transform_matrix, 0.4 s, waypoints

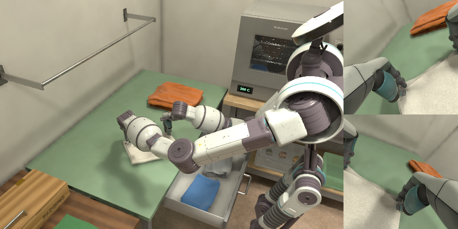R 703 -88 844, 1 -1 -100, 70 -71 1, 0, tips 22 47 154, 30 66 156, 6 63 154. L 875 73 841, 0 -1 -100, -69 72 -1, 0, tips 23 -45 153, 35 -63 155, 7 -60 153. Base. Camera 107 1175 1938, 34 -75 -57, -91 -42 1
right matrix: 0.715 0.699 0.013 0.703 0.699 -0.715 -0.006 -0.088 0.005 0.013 -1.000 0.844; gripper: 0.000; thumb: 0.022 0.047 0.154; index: 0.030 0.066 0.156; middle: 0.006 0.063 0.154
left matrix: -0.723 -0.691 0.001 0.875 -0.690 0.723 -0.014 0.073 0.009 -0.011 -1.000 0.841; gripper: 0.000; thumb: 0.023 -0.045 0.153; index: 0.035 -0.063 0.155; middle: 0.007 -0.060 0.153
base: 0.000 0.000 0.000

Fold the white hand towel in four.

right matrix: 0.715 0.699 -0.004 0.708 0.699 -0.715 0.013 -0.095 0.006 -0.012 -1.000 0.833; thumb: 0.025 0.078 0.140; index: 0.029 0.045 0.146; middle: 0.007 0.054 0.149
left matrix: -0.724 -0.689 -0.013 0.881 -0.689 0.724 0.009 0.067 0.004 0.016 -1.000 0.831; thumb: 0.025 -0.073 0.141; index: 0.028 -0.043 0.146; middle: 0.007 -0.054 0.150
